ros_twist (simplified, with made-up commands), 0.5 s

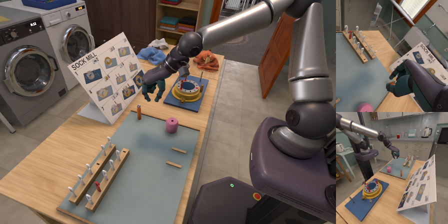R 544 42 195, 1 0 -100, 88 48 1, 5, tips 15 32 125, 16 61 125, 7 43 74, -10 40 66, -21 40 59. Base. Camera 286 516 624, 28 -69 -67, -90 -43 7

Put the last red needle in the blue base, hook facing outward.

twist: {linear: {x: 0.009, y: 0.246, z: -0.024}, angular: {x: -0.02, y: 0.00, z: 1.08}}
gripper: {position: 0.005}
thumb: {thumb_x: 0.000, thumb_y: 0.000, thumb_z: 0.000}
index: {index_x: 0.000, index_y: 0.000, index_z: 0.000}
middle: {middle_x: 0.000, middle_y: 0.000, middle_z: 0.000}
ring: {ring_x: 0.000, ring_y: 0.000, ring_z: 0.000}
little: {little_x: 0.000, little_y: 0.000, little_z: 0.000}
cmd_vel: {linear: {x: 0.000, y: 0.000}, angular: {z: 0.000}}
